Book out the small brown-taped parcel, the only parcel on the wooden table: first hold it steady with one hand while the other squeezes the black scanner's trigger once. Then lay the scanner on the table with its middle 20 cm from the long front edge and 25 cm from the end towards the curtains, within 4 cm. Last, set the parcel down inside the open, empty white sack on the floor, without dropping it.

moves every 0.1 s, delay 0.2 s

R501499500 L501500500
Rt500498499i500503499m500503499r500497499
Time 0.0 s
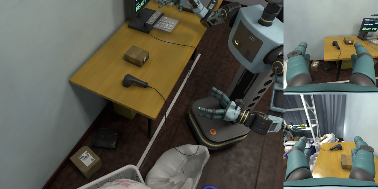C553 R543665545456507410410505544112t519434631i519566631m481566631r481434631e621715585 L573687382417507556556500583112t519566631i519434631m481434631r481566631e672727384

Rt500490495i500511495m500511495r500489495
Rt500480489i500520489m500520489r500480489
Rt500476484i500524484m500524484r500476484
Rt500481486i500519485m500519485r500481485 L501499500
Ri500512490m500512490r500488490
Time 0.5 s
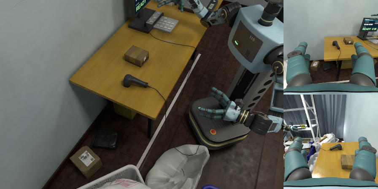C553 R543665545456507410410506544112t519416621i519583622m481583622r481417622e621715585 L573687382417507556556500583112t519566631i519434631m481434631r481566631e672727384

hold
Rt500499499
Rt500501501i500499501m500499501r500501501 Lt500499500i500501500m500501500r500499500
R494509496501505499500t500514509i500487509m500487509r500513509 L501502504502501497500t500488500i500512500m500512500r500488500
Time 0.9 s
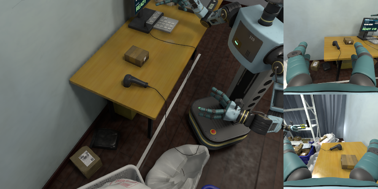C553 R543665545456507410410506544112t519405613i519594613m481594613r481406613e621715585 L573687382417507556556500583112t519566631i519434631m481434631r481566631e672727384

R482525490501512497500 L500505509504502493500t500488500i500512500m500512500r500488500
R471538484502518495500t500512508i500488508m500488508r500512508 L499508515506503489500t500489500i500511500m500511500r500489500
R466544482502521494500t500502501i500497502m500497502r500503502 L498508517507504488500t500496500i500507501m500507501r500493501
R464545481503522494500t500512506i500482509m500482509r500518509 L498509518507504487500t500484501i500525501m500525501r500475501
R464546481503522494500t500503502i500498501m500498501r500502501 L498509517507504487500t500495501i500508501m500508501r500492501
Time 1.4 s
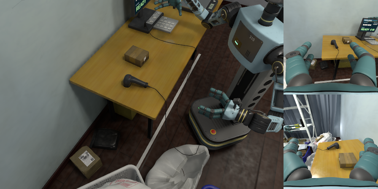C553 R536674541445510417418508556112t519419622i519582622m481582622r481418622e625718582 L573689386420511558558491581091t519553631i519446631m481446631r481554631e672726383

R464546481503522494500i500498501m500498501r500502501 L498509518507504487500t500484500i500523499m500523499r500477499
R465545481503522493500 L497509518508504487500t500507499i500489498m500489498r500511498
R467542482503521493500 L497508518508504487500
R470539483503520492500e486507490 L497509517507504487500t500511499
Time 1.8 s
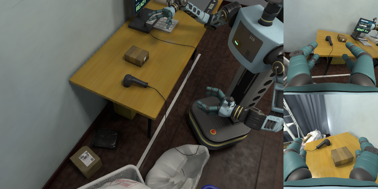C553 R522690535427518434435512575112t519423625i519577625m481577625r481423625e627719582 L572692392425519563559475577060t519540632i519464633m481464633r481536633e672725380

R473534485503519490500 L498509517507504487500
R477529487502518488500 L498509517507504487500
R480523489502517486500 L498509518507504487500
R484518491502516485500 L498509518507504487500
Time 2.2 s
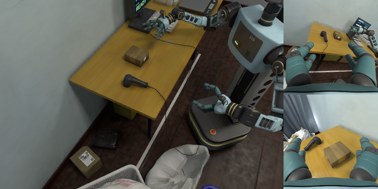C553 R511704530416528454456515589112t519423624i519577625m481577625r481423625e621722577 L571696398431524569557459571086t519551631i519449631m481449631r481551631e670723378

R487513493501514483500 L498509518508504486500
R490510494501513482500 L498509518508504487500
R492509495500512481500 L498509518508504487500
R493508496501512481500 L498509518507505487500
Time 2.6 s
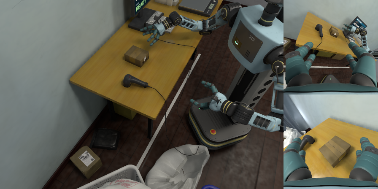C553 R505711527416545470476520595112t519423624i519577625m481577625r481423625e611723571 L570699405439528574552444564086t519551631i519449631m481449631r481551631e668722376

R493507496501512480500 L497509518507504487500
R492507496501512480500 L497509517507504487500
R492507495500512480500e465483486 L498509518507504487500
R492507495500512481500e466478490 L498509518507504487500
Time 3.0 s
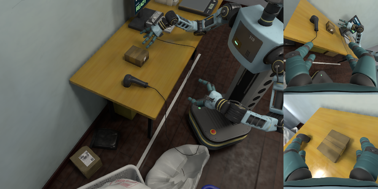C553 R502715526425563482495522597112t519423624i519577625m481577625r481423625e599720566 L569702411448531580545431556086t519551631i519449631m481449631r481551631e664721376

R492507496500512481500e467475492 L498509518507504487500
R492508497501511481500e468474490 L497509518508504487500
R492508497501511481500e470474487 L497510518508504487500
R492507496500511481500e471473485 L497510518507504487500
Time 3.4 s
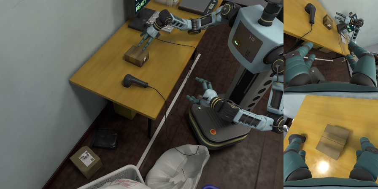C553 R499718524440579492515521597112t519423624i519577625m481577625r481423625e587712563 L568706417457531585535420548086t519551631i519449631m481449631r481551631e660721377

R492507496500512481500e472473482 L498509518507504487500
R492507496500512481500e474472480 L498509517507504487500
R491508496500512481500e475471477 L498509518507504487500
R491508496500512481500e476469474 L498510518507504487500
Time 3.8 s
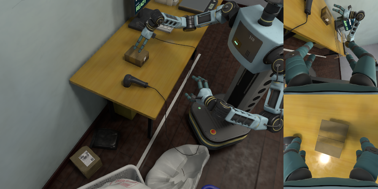C553 R497721523459591499532515593112t519423624i519577625m481577625r481423625e578703557 L567709424466530589524411539086t519551631i519449631m481449631r481551631e656722378

R491508496500511481500e478467471 L498510518507504486500
R492508496500511481500e479463466 L498509518507504487500
R494506497501509486500e484468470 L498507514506503490500
R497503499501506492500
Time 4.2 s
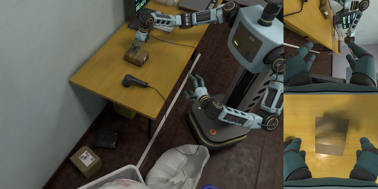C553 R493725522482598503548506588112t519423624i519577625m481577625r481423625e570692547 L566713430475526593510405530086t519551631i519449631m481449631r481551631e652723381

R500500500
L501499501500500499500
R502499500
L501500500
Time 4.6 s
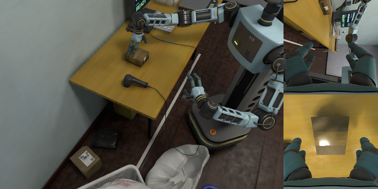C553 R492726521493600505554500584112t519423624i519577625m481577625r481423625e567686543 L565714433479524595504403525086t519551631i519449631m481449631r481551631e650723382

hold
R501504500
R501511500e500501500 L501499500
R501518500500499500500e501502502
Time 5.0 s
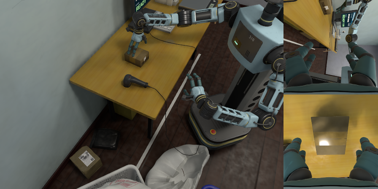C553 R492726521493600505554500584112t519423624i519577625m481577625r481423625e568687543 L565715433479524595504403526086t519551631i519449631m481449631r481551631e650723382

R500521501
R500522501
R500521500
R501517500
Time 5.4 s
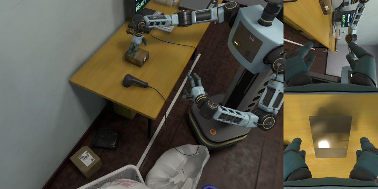C553 R492732521493600505553500585112t519423624i519577625m481577625r481423625e568688544 L565714433479524595504403526086t519551631i519449631m481449631r481551631e650723382

hold
hold
Rt500502501i500498501m500498501r500502501
Rt500506503i500495503m500495503r500505503
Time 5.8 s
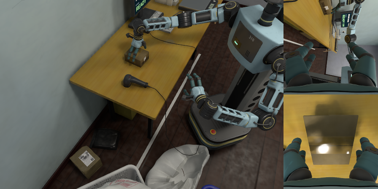C553 R492738521493600505553500585112t519423624i519577625m481577625r481423625e568689543 L565714433479524595504403526086t519551631i519449631m481449631r481551631e650723382

hold
Rt500504503i500495503m500495503r500505503
Rt500503502i500496503m500496503r500504503
Rt500503502i500496502m500496502r500504502
